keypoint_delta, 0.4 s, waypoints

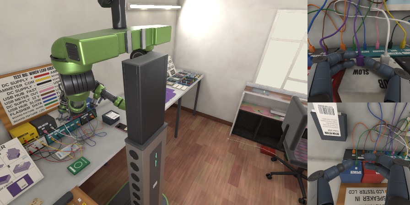R -461 720 1188, -27 95 12, -41 0 -91, 21, tips 0 -20 130, 12 19 130, -12 19 131. L -680 816 1096, 6 100 4, -68 7 -73, 17, tips 0 20 128, 12 -13 130, -12 -15 132. Base. Camera 1757, 1 50 86, 100 -2 0

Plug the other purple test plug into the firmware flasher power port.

R499500500503501505499501497t500500500i500500500m500501500 L496500501491501488514498510t500509501i500492501m500494499
